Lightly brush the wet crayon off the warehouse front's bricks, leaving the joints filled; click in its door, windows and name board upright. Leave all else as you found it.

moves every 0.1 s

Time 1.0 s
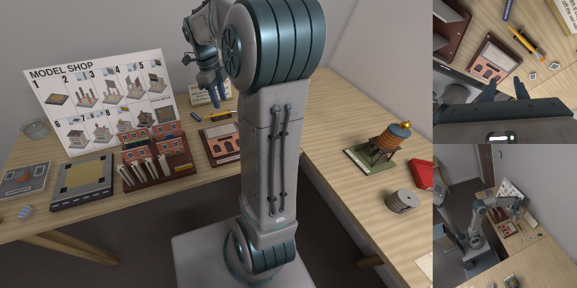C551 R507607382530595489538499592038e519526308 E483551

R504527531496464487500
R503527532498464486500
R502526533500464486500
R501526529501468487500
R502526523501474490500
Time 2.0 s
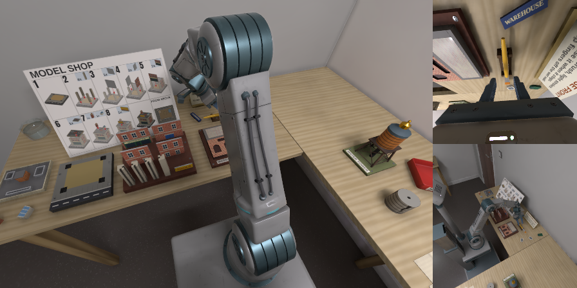C551 R508628402554582519466500594038e510535323 E483551

hold
hold
hold
R501503501500499500500
R501509502
R502515503
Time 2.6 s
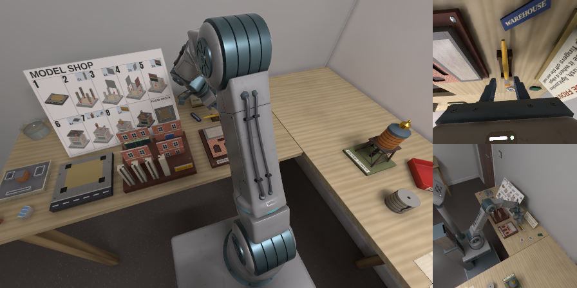C551 R509630402554582520466500594038e510535324 E483551

R502519503
R502518502
R501515501
R500509500
R500505500
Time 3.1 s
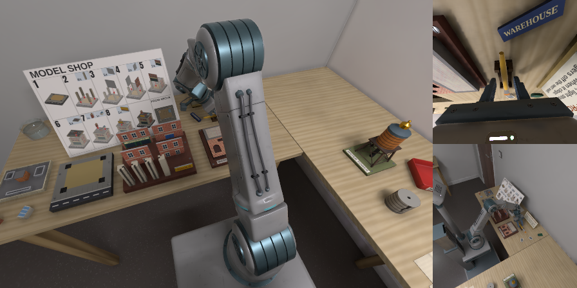C551 R509638403554582520466500594038e509538327 E483551

hold
hold
hold
R500499500500500500462
hold
R500500500
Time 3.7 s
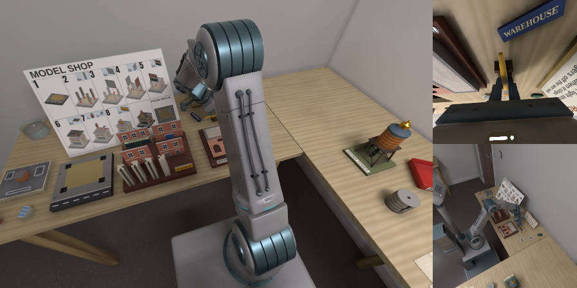C551 R509638403554582520466500594011e508538328 E483551

hold
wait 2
R500496500
R500490499
R501478497
R502468494
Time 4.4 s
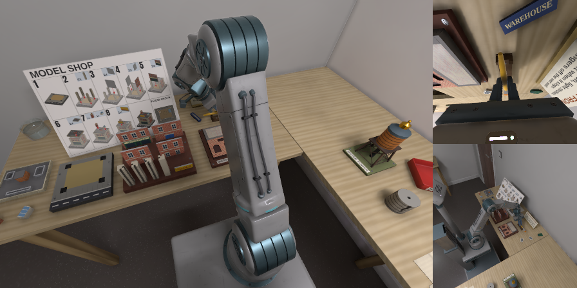C551 R509632402554582520466500594011e510536325 E483551

R503459491
R503453489
R504451487
R504454488500500500500
R504465491
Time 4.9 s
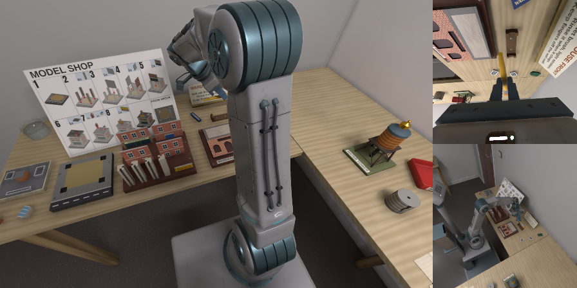C551 R511608396554582520465500594011e515528312 E483551

R502477494
R501489497
hold
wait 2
B500500502
B500500509
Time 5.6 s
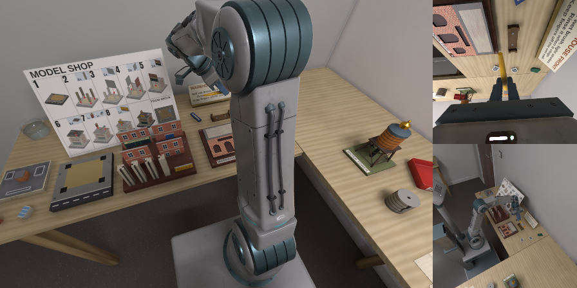C551 R512604395554582520466500594011e516527309 E483551

B501500520
B502500532
R499500500 B503500541
B503500549
B503500557
